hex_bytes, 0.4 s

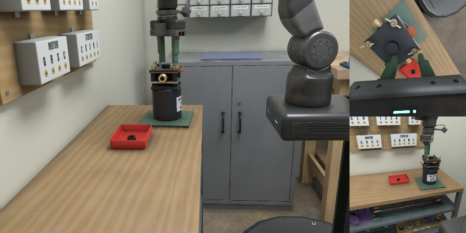R -24 151 1113, 0 100 0, 77 0 -64, 44. Camera 370, -1 30 96, 100 3 0

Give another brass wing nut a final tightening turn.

8618AE8108008015339A7
